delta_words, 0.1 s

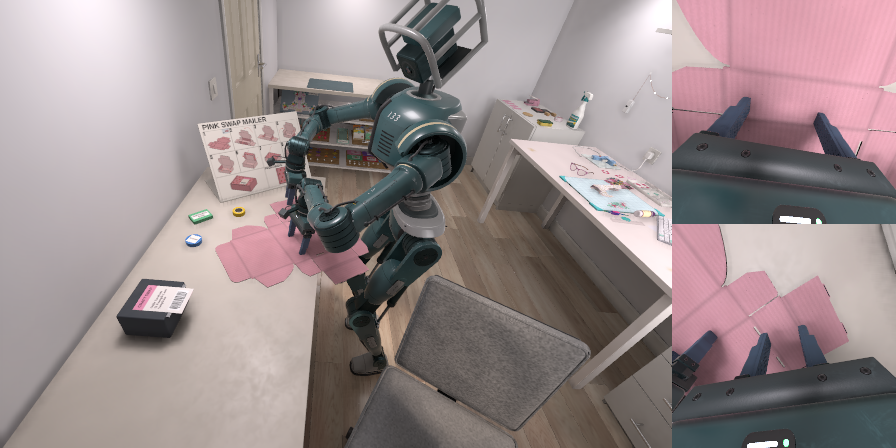R -113 660 998, -15 99 -4, -24 1 97, 40. L -65 715 815, -18 98 -10, -47 0 88, 89. Base. Camera 1551, 6 61 79, 100 -10 0

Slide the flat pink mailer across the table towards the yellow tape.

R left 4 down 34 near 7 ccw 4 tipleft 1 L right 1 down 2 tipaway 0 open 1 B500500500
